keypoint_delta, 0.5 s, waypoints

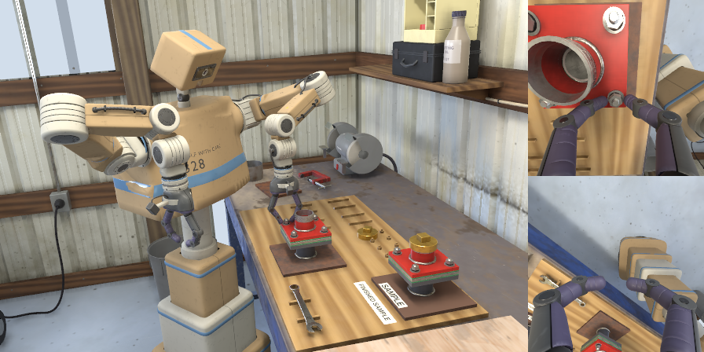R -229 498 1011, 0 100 0, -78 0 63, 24, tips 0 -21 130, 0 20 130. L 31 603 1365, 0 100 0, -97 0 -22, 21, tips 0 19 146, 0 -19 146. Base. Camera 740, -2 32 95, 100 7 0

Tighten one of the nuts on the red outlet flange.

R500500500503500497496500503t500500500i500500500 L500500500499500487498500514t500502500i500499500 B500500500
